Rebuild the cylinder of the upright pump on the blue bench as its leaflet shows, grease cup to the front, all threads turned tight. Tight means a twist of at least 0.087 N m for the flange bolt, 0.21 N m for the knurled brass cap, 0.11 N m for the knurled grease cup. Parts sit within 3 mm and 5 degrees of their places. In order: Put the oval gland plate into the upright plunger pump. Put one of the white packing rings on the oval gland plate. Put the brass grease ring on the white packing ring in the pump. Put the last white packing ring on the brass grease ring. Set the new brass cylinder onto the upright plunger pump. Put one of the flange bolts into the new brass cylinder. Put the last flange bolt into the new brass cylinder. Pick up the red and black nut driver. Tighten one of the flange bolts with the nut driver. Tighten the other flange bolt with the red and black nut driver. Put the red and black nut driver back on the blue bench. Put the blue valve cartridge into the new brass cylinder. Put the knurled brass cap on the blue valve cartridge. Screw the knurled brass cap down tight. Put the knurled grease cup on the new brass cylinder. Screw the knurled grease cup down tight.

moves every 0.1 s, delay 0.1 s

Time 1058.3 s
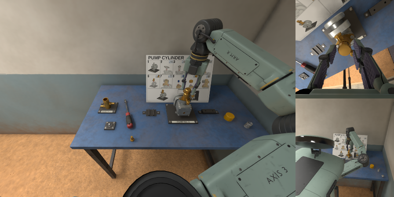C543 R555584358500600500588500453040e590550279

R500500499500443500500e499496499
R500501500500444500500
R500499500500442500500e500499499
R500500500500442500500e500498499
R500500500500443500500e500500500
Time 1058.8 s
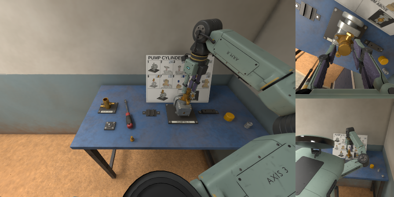C543 R555584358500600500583500556040e589550279

R500500500500444500500e500499499
R500500500500444500500
R500500500500443500500e500499499
R500501500500444500500e500499499
R500499500500443500500e499496498
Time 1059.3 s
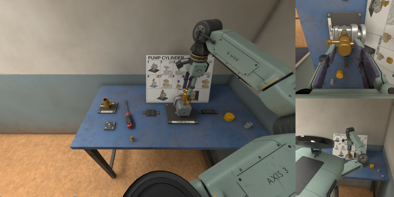C543 R555585358500600500491500600040e590550279

R500500500500442500500e500500500
R500500500500443500500e501502499
R500500500500456500480e499496498
R500500500500478500500
hold
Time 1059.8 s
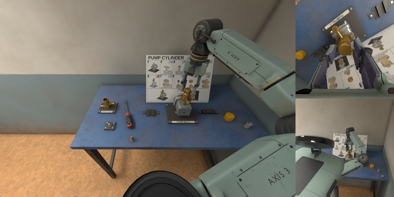C543 R555584358500600500415500552038e589549278

hold
hold
hold
hold
hold
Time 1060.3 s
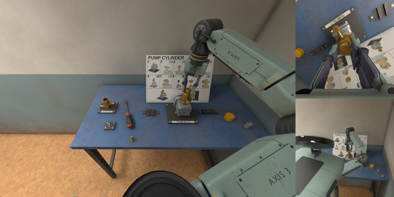C543 R555584358500600500414500551028e589549278

R500500501500513500500
R500500501500536500500
R500500500500551500500e495481493
R500500500500556500500
R500500501500557500500e496488496
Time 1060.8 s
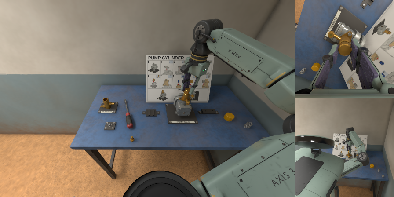C543 R555585358500600500446500584028e588544276

R500500501500558500500e498496499
R500500501500557500500e499499500
R501500501500557500500e499498500
R501500500500557500500e499499501
R501500500500556500500e500500500
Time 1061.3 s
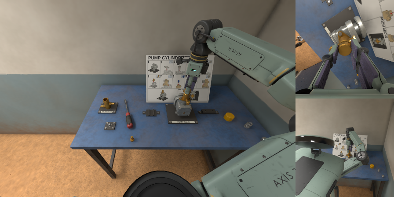C543 R555585358500600500557500582028e587541275

R501500500500557500500e501504502
R501500500500557500500e500500501
R501500500500557500500e500501502
R501500500500558500500e499498500
R501500500500557500500e500501501
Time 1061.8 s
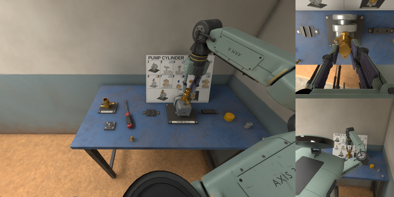C543 R555585358500600500599500489028e587541275

R501500500500557500500e499498500
R501500500500558500500e500500500
R501500500500557500500e500499499
R501500500500557500500e501502500
R500500500500557500500e500500499
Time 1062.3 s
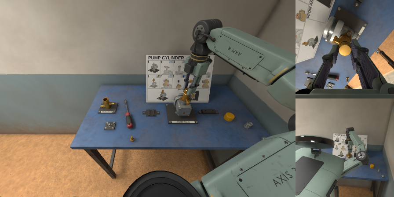C543 R555585358500600500537500407028e587541275

R500500500500557500500e501503500
R500500500500557500500
R500500500500544500500
R500500500500521500500e499496498
hold
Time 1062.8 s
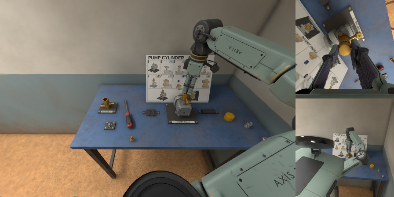C543 R555585358500600500448500415028e586539275

hold
hold
R500500500500500500512
hold
hold
hold
